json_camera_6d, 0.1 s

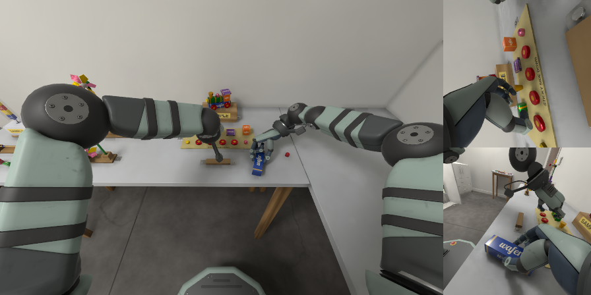R 132 42 576, -16 97 19, -97 -19 17, 16, tips 14 19 104, 13 57 105, 5 38 53, -9 36 47. L -49 -44 640, -47 26 84, -63 57 -53, 23, tips 13 -15 90, 14 -64 91, 6 -37 62, -8 -33 55. Base. Head 0 47. Camera 473, 0 -68 -73
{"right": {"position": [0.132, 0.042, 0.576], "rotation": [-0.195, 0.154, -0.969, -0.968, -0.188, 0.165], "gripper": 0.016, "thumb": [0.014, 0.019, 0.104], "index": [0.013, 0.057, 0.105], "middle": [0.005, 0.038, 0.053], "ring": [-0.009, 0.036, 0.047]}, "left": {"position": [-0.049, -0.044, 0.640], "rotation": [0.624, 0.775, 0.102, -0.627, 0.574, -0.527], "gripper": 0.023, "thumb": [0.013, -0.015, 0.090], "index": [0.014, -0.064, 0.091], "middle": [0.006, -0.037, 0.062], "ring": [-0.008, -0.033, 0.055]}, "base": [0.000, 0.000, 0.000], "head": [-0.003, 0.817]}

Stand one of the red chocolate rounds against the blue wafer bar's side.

{"right": {"position": [0.132, 0.045, 0.579], "rotation": [-0.202, 0.141, -0.969, -0.967, -0.187, 0.174], "gripper": 0.001, "thumb": [0.014, 0.035, 0.100], "index": [0.015, 0.044, 0.101], "middle": [0.005, 0.038, 0.053], "ring": [-0.008, 0.036, 0.047]}, "left": {"position": [-0.047, -0.044, 0.642], "rotation": [0.612, 0.784, 0.105, -0.632, 0.565, -0.531], "gripper": 0.023, "thumb": [0.013, -0.015, 0.091], "index": [0.013, -0.065, 0.091], "middle": [0.006, -0.036, 0.063], "ring": [-0.008, -0.033, 0.055]}, "base": [0.000, 0.000, 0.000], "head": [-0.004, 0.817]}
